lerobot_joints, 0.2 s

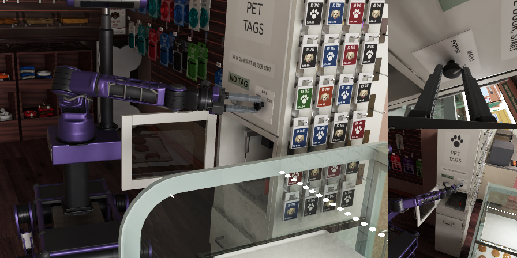R joints -164 -65 -99 82 30 11 22, 602 473 1220, 28 96 -7, 45 -7 89, 33. Torso joints 120. Camera 1954 -213 1634, -89 32 -32, 33 94 4
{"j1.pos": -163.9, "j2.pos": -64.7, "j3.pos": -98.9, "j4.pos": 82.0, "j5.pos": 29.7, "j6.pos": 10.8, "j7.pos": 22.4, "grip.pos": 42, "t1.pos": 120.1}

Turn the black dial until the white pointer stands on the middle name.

{"j1.pos": -163.7, "j2.pos": -66.5, "j3.pos": -97.2, "j4.pos": 82.5, "j5.pos": 29.3, "j6.pos": 9.6, "j7.pos": 33.5, "grip.pos": 0, "t1.pos": 120.1}
